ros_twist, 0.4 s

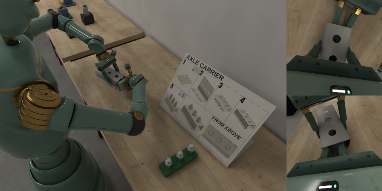R 480 60 17, -13 85 -51, 99 16 2, 22. L 471 103 27, 14 -44 -89, -96 -29 -1, 72. Base. Camera 116 -740 785, 39 58 -71, 82 -57 -2

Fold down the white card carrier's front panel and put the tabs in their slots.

right_twist: {linear: {x: 0.000, y: 0.000, z: 0.000}, angular: {x: 0.00, y: 0.00, z: 0.00}}
right_gripper: {position: 0.022}
left_twist: {linear: {x: 0.001, y: -0.001, z: -0.008}, angular: {x: 0.00, y: 0.00, z: 0.00}}
left_gripper: {position: 0.068}
cmd_vel: {linear: {x: 0.000, y: 0.000}, angular: {z: 0.000}}
